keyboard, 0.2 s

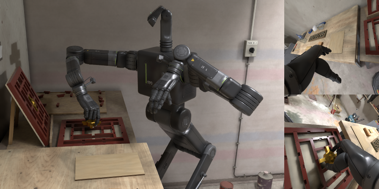R -233 580 1396, -5 100 4, 78 7 -62, 28, tips 15 17 124, 15 76 125, 6 45 62, -10 43 56, -22 42 51. L 82 417 1180, 0 100 0, 70 0 72, 96, tips 15 12 123, 21 -106 124, 4 -106 125, -13 -107 122, -28 -104 102. Base. Camera 1497, 1 30 95, 100 -2 0

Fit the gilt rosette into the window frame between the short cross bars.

R> d3 f12 s6 q1 x15 L> s1
